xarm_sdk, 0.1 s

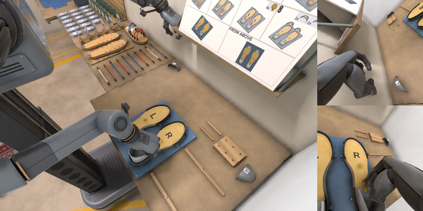R 267 -313 911, -10 10 -99, 74 -65 -14, 0, tips 24 44 80, 24 51 125, 6 44 75, -13 40 67. L 653 78 1057, 21 5 -98, -37 93 -3, 12, tips 17 -26 107, 26 -66 109, 6 -44 75, -13 -40 66. Base. Camera 198 -577 1529, 27 54 -79, 86 -51 -6
right.set_servo_cartesian([266.6, -312.9, 910.7, -171.7, -0.4, 48.6])
right.set_gripper_position(0)
right.move_thumb(23.6, 43.9, 80.5)
right.move_index(23.8, 51.0, 125.0)
right.move_middle(5.6, 43.8, 75.1)
right.move_ring(-13.1, 40.4, 67.0)
left.set_servo_cartesian([653.1, 78.2, 1057.1, -178.2, 12.3, -157.6])
left.set_gripper_position(108)
left.move_thumb(17.4, -26.4, 107.3)
left.move_index(25.7, -66.4, 109.1)
left.move_middle(5.6, -43.8, 74.6)
left.move_ring(-13.1, -40.4, 66.2)
base.move(0.0, 0.0, 0.0)

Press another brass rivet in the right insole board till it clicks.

right.set_servo_cartesian([270.2, -312.6, 897.3, -171.8, -0.4, 48.7])
right.move_thumb(23.1, 43.8, 80.0)
right.move_index(23.8, 47.4, 124.2)
right.move_middle(5.6, 43.5, 75.0)
right.move_ring(-13.5, 40.3, 67.0)
left.set_servo_cartesian([652.9, 78.4, 1056.8, -178.2, 12.2, -157.6])
left.set_gripper_position(110)
left.move_thumb(17.4, -26.6, 107.3)
left.move_index(25.9, -66.7, 109.0)
left.move_middle(5.6, -43.8, 74.7)
left.move_ring(-13.2, -40.4, 66.3)
base.move(0.1, 0.0, 0.0)
